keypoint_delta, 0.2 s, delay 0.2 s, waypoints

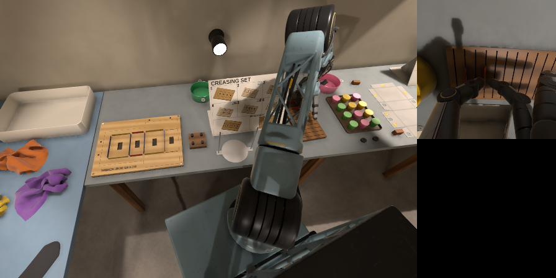R 531 862 817, 1 100 -4, 19 -4 -98, 6, tips 0 -16 176, 30 116 165, 0 14 178, -30 125 157. Base. Head -25 56. Camera 923, 0 83 55, 100 0 0

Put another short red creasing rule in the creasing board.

R498519501501500495500501504t500501500i500506494m500500500r500500500 B500500499
